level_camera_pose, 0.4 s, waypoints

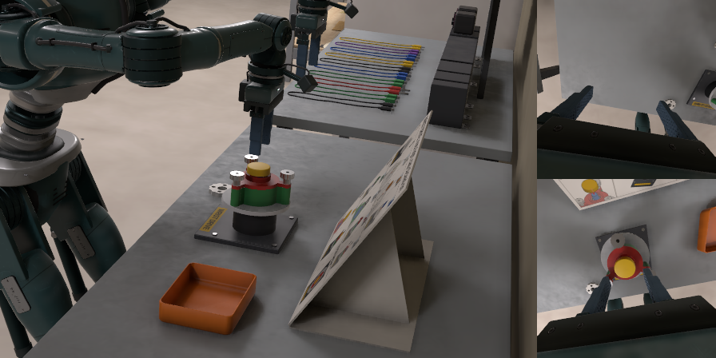R 27 538 1545, -1 100 0, -25 0 -97, 56. L 125 479 1923, 0 100 0, -27 0 -96, 110. Base. Camera 1540, 3 37 93, 100 -8 0
R507634636499600500475500403056 L531620731500600500473500404110 B500500500

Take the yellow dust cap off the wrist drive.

R507646637499600501475500403056
